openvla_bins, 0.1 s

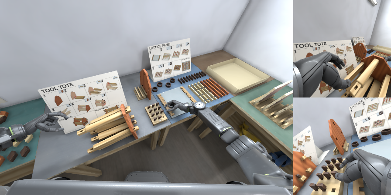R 135 75 722, -87 47 14, -28 -71 64, 8, tips 13 25 105, 13 54 105, 6 36 62, -8 34 55, -18 33 50. L -376 116 478, 74 32 59, 3 86 -50, 39, tips 13 -13 104, 20 -65 106, 5 -65 105, -8 -34 55, -18 -33 50. Base. Camera 671, 0 -63 -78

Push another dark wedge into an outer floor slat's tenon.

128 128 128 128 128 128 27 128 128 128 128 128 128 128 128 128 128 128 128 128 128 128 128 128 128 128 128 128 123 128 128 128 128 128 128 128 128 128 128 128 128 128 128 128 128 128 128
